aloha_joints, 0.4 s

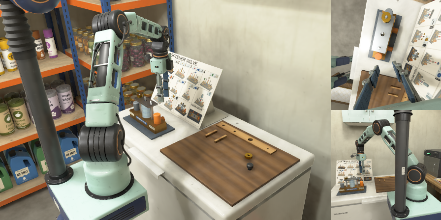R joints -50 37 -20 78 13 67 89, 485 346 187, 0 0 -100, 87 50 0, 46. Torso joints 379. Base. Camera -235 -722 784, 50 73 -46, 81 -59 -7
[-0.870, 0.641, -0.345, 1.368, 0.224, 1.168, 1.551, 0.33, 0.379, 0.000, 0.000, 0.000]

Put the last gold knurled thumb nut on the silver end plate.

[-0.741, 0.594, -0.286, 1.482, 0.178, 1.091, 1.156, 0.33, 0.379, 0.000, 0.000, 0.000]
